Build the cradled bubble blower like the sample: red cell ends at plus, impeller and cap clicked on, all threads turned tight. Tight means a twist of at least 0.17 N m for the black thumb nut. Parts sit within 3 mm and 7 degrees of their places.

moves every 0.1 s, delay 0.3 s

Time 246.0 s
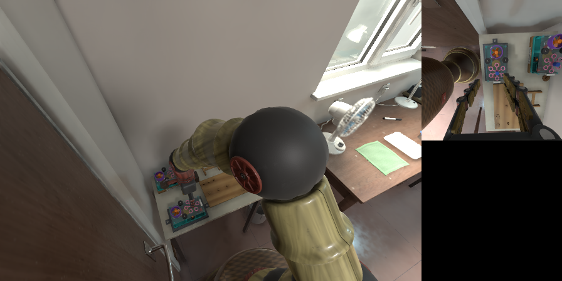C547 R478688340500600500460500592060e522541285

hold
hold
hold
hold
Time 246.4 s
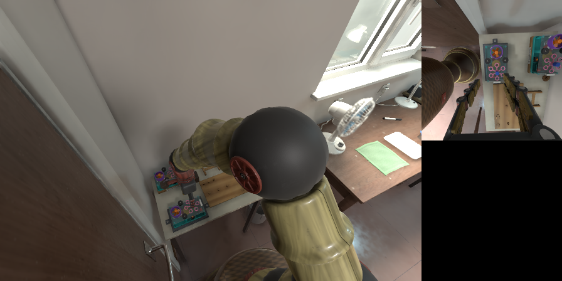C547 R478688340500600500460500592060e522541285

done
